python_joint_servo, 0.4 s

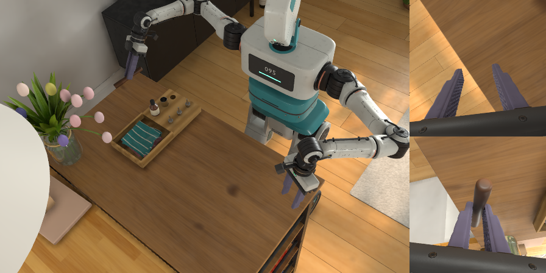R joints 101 116 -89 105 -87 67 10, 365 -613 1030, 57 -3 -82, 31 93 18, 18. L joints 101 62 -84 102 96 -95 15, 480 312 1063, 15 -8 -98, -43 -90 0, 51. Torso joints 379. Base. Camera 1119 608 2344, -42 -44 -80, -63 77 -9
right.servo_j([1.767, 2.028, -1.557, 1.839, -1.519, 1.173, 0.177])
right.gripper.move(0.018)
left.servo_j([1.768, 1.085, -1.460, 1.773, 1.679, -1.662, 0.265])
left.gripper.move(0.051)
torso.move(0.379)
base.move(0.000, 0.000, 0.000)

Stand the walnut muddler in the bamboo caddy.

right.servo_j([1.724, 1.902, -1.408, 1.742, -1.431, 1.447, 0.518])
right.gripper.move(0.000)
